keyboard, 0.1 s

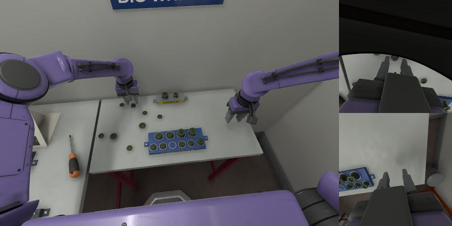R 272 545 332, 0 100 0, 99 0 11, 38. L -188 595 464, 0 100 2, 99 0 11, 34. Base. Head -6 57. Camera 637, 0 83 55, 100 0 0

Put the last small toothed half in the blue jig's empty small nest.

L> f3
